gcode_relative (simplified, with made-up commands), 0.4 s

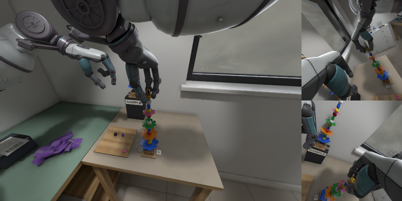R 564 82 1114, 0 -12 -99, 91 -42 5, 20, tips 21 38 153, 34 78 155, 9 78 155. L 636 269 1121, 10 -27 -96, -33 90 -29, 13, tips 21 -34 153, 23 -82 155, 8 -54 93. Base. Head 10 30. Camera 263 17 1270, 85 15 -50, 17 -99 0

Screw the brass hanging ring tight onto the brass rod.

T1 G91 G1 X-0.9 Y-2.1 Z0.4 A1.4 B-0.8 C45.6 S19.6
T2 G91 G1 X0.0 Y0.0 Z0.0 A0.0 B0.0 C0.0 S13.5
